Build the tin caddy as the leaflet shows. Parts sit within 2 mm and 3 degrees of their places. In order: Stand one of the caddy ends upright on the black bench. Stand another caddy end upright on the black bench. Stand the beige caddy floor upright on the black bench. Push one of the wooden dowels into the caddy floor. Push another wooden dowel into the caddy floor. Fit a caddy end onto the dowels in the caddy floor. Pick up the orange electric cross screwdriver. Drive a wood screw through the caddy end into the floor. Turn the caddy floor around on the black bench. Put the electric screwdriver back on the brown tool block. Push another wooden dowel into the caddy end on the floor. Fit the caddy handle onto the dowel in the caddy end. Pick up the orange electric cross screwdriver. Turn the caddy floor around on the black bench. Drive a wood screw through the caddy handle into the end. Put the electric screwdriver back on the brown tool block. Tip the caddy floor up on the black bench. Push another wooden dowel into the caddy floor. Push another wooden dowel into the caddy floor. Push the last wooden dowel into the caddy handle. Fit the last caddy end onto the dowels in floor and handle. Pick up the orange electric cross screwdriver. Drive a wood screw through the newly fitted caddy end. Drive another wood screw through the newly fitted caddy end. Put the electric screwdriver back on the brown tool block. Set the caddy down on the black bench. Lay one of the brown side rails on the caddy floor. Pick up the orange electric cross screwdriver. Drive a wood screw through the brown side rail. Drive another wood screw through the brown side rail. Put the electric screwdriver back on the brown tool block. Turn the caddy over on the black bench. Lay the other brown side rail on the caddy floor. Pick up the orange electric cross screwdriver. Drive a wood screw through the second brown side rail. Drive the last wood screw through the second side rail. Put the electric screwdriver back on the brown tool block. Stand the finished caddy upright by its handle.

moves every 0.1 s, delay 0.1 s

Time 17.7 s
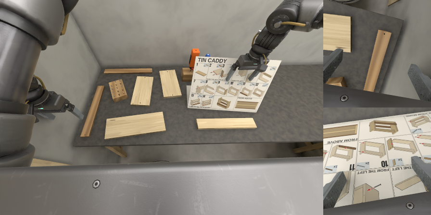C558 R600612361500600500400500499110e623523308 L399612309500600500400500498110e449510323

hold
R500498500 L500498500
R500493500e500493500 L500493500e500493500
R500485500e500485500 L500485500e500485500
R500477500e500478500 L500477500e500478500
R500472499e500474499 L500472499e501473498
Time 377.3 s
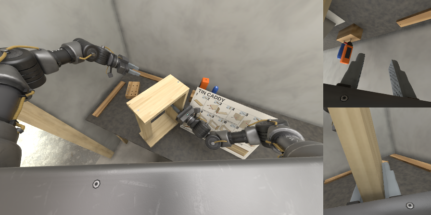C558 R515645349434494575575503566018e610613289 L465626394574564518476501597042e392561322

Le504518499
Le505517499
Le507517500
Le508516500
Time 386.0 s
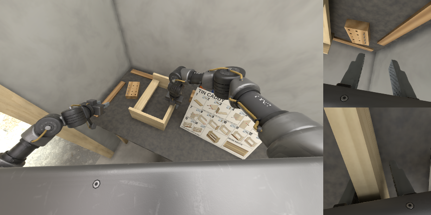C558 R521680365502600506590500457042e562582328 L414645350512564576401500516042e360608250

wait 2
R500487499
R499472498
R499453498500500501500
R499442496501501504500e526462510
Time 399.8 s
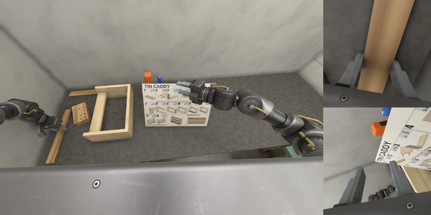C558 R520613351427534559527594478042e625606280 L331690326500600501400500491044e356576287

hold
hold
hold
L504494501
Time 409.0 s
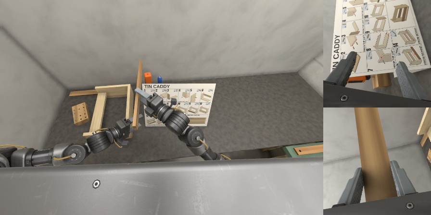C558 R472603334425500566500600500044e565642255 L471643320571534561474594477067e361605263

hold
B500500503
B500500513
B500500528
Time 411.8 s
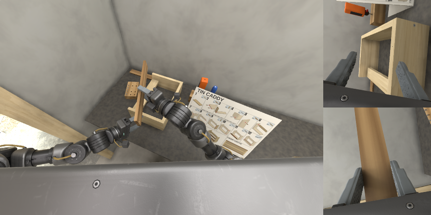C558 R478608342434527570531595492044e567638269 L471643320571534561474594477067e361605264

R530539537493509462500
R530543535493509461500
R529543534492509462500
R529545532492509461500
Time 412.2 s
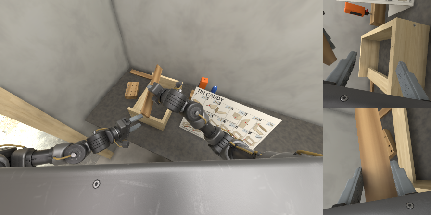C558 R490624357467562571572565477044e567630287 L471643320571534561474594477067e361605264

R527547528492508462500
R525548522493508462500
R520550515493508464500
R513545508494507471500
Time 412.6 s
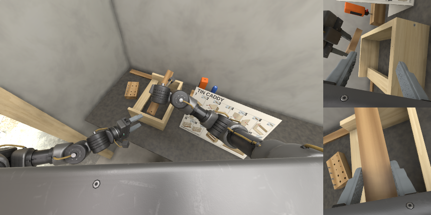C558 R500644366512575565591518462044e563620302 L471643320571534561474594477067e361605264

R507540503496504481500
R504530501498502490500
R503519500
R501509499
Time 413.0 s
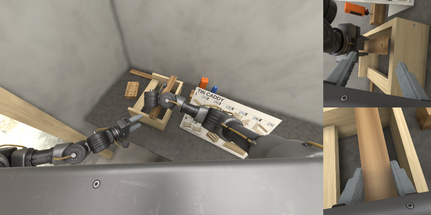C558 R503657367529574561591499458044e558616305 L471643320571534561474594477067e361605264

hold
hold
hold
hold
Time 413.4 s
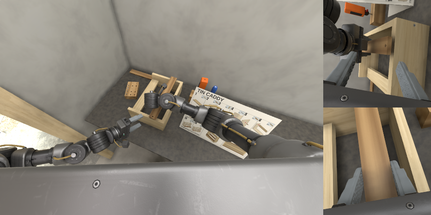C558 R503658367528574561591500458044e558617305 L471643320571534561474594477067e361605264

R500501500
R500503500
R500505501
R500505501
R501504500
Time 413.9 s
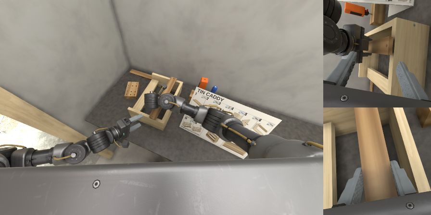C558 R503659367528574561591500458044e558616305 L471643320571534561474594477067e361605264

R501503500
hold
hold
hold
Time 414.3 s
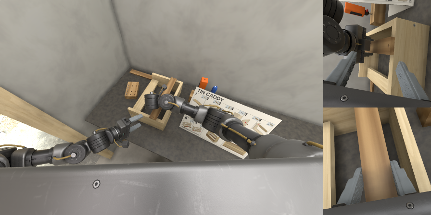C558 R503660368528574561591500458044e558616305 L471643320571534561474594477067e361605264

R500500499
R500499499
hold
R500501500500501500500
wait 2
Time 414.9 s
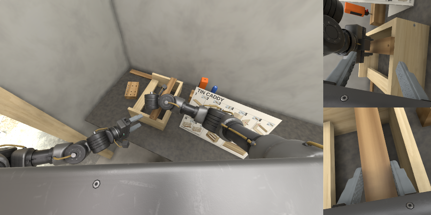C558 R503660367529574561591500457044e558616305 L471643320571534561474594477067e361605264

hold
R500501500499500500524
hold
hold
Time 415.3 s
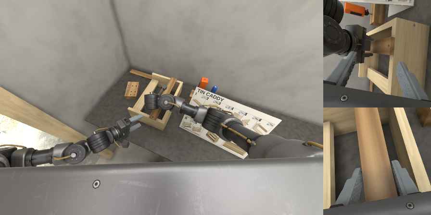C558 R503660367529574560591499458063e558616305 L471643320571534561474594477067e361605264

hold
R499495496 L500497500
R496487489 L500493500
R494480479501499505476 L500491500
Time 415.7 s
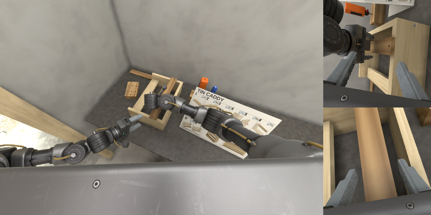C558 R502658365529574560591499457068e558617304 L471642320571534561474594477067e361605264

R497476469501498512500
R506480464501497521500
R515487462501495530500
R520493463501494534500
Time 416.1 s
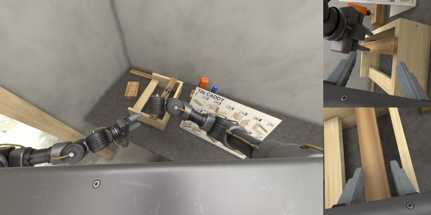C558 R503650352505578562589524462044e571626293 L471640320571534561474594477067e361604264

R520494465502494535500
R517492468502494533500
R517492470502495531500e521525412
R518494471502496528500e532508435
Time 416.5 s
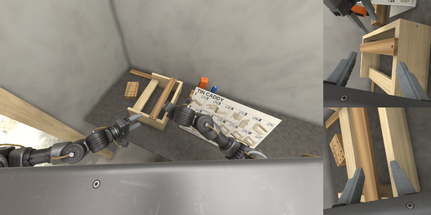C558 R510648339466570563571563469044e584638261 L471640320571534561474594477067e360604264

R519493472502495528500
R521493468501493532500
R521491466501494534500
R518490470502495528500
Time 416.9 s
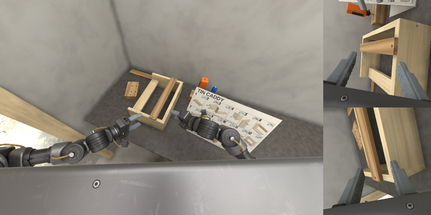C558 R517645326436547561541588475044e605633240 L471640320571534561474594477067e360604264

R512493479502497519500
R506497491501498510500
hold
hold
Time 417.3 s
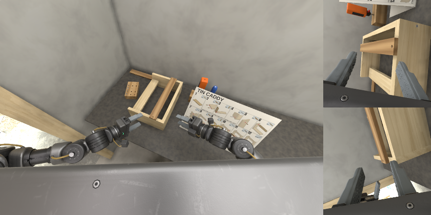C558 R521643321427534559526594478044e611629231 L471640320571534561474594477067e361604264

R500500500
hold
hold
hold
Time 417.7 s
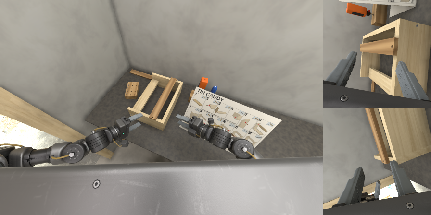C558 R521643321427534559526594478044e611629231 L471640320571534561474594477067e361604264

B500500494
B500500482
B500500467
B500500453
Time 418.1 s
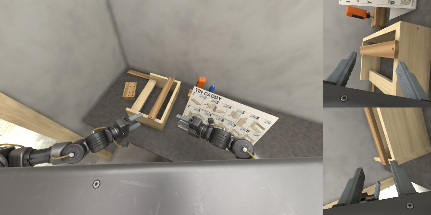C558 R521643321427534559526594478044e611629231 L471640320571534561474594477067e361604264

R502500500 L502500500 B500500442
B500500434
B500500430
B500500428
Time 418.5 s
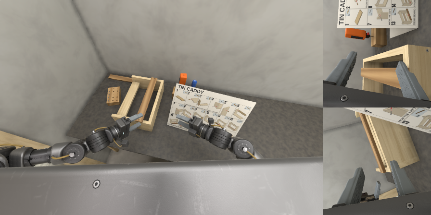C558 R521643321427534559526594478044e611629231 L472640320571534561474594477067e361605264

B500500431
B500500436
B500500442
B500500452
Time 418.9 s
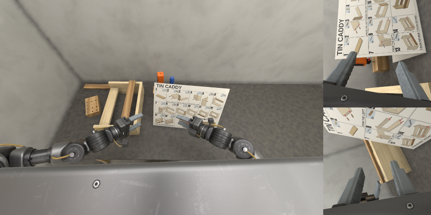C558 R521643321427534559526594478044e611629233 L472640320571534561474594477067e360605262

B500500466
R499500500 B500500481
hold
R498500500 L498500500
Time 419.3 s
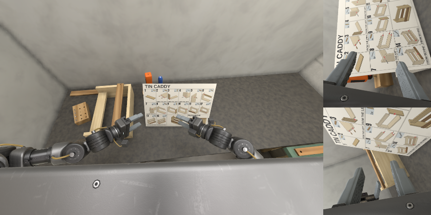C558 R521643321427534559526594478044e611629231 L472640320571534561474594477067e361605264

hold
hold
hold
L499491506504504504500
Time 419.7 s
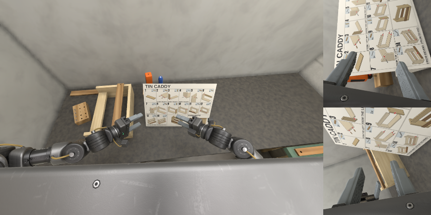C558 R520643321427534559526594478044e611629231 L471640320571534561474594477067e361604264

L497482515509510508500
L494476530516517513500
L492476544520521516500
L489481554522524519500
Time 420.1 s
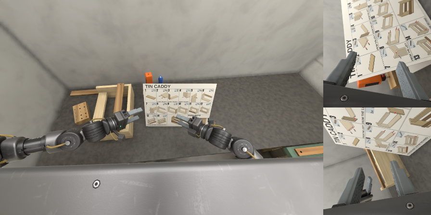C558 R521643321427534559526594478044e611629231 L470632331577534553458591503067e357594274

L487487559523525519500
L486491561523525519500e508469541
L486493561523524519500e514471543
L486494561523524520500e520472545
